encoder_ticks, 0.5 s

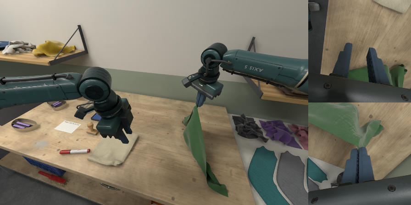R joints 103 36 -95 86 -90 88 -74, 557 -193 898, 19 -5 -98, 82 55 13, 2. L joints 100 41 -92 120 93 -79 -22, 400 92 873, 14 -18 -97, 97 -18 17, 26. Torso joints 500. Base. Head 0 34. Camera 118 0 1200, 83 0 -56, 0 -100 0
3215,2462,962,3023,1022,3044,1203,2,3182,2517,1006,3411,3106,1149,1794,26,500,0,0,2048,2048,2439

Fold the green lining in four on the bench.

3310,2457,1002,3071,1054,3123,1328,0,3182,2517,1007,3411,3106,1149,1794,26,500,0,0,2048,2048,2439
